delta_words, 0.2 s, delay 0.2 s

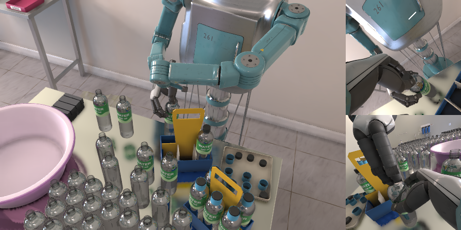R 9 852 883, 63 58 -52, -64 0 -77, 54, tips 16 11 125, 21 80 125, 4 80 124. L 12 784 881, -1 100 0, -25 0 -97, 20, tips 29 -29 123, 20 -68 125, 4 -61 124. Base. Camera 1003, 2 71 71, 100 -2 0

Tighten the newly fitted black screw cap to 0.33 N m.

R right 1 tipaway 0 open 10t502494499i500506500m500506500 L right 0 ccw 21 open 20t489510501i501493500m500487501 B500500500
